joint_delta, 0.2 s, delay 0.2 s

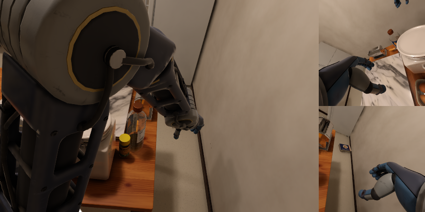R joints 3 10 8 131 42 0 -34, 640 -77 1000, 2 12 -99, 100 -3 2, 51, tips 13 9 104, 18 73 106, 3 72 105, -10 72 102. L joints 59 -9 -6 133 45 54 -100, 416 349 1089, 0 0 -100, -99 15 0, 57, tips 13 -6 105, 20 -76 106, 5 -75 105, -9 -34 55. Torso joints 522. Camera 227 -305 1487, 58 48 -66, 72 -68 13

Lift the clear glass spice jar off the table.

R739546761508454442553499t500499500i500499500m500497499r500500500 L480504510500496520471507t500505499i500498500m500498500r500500501
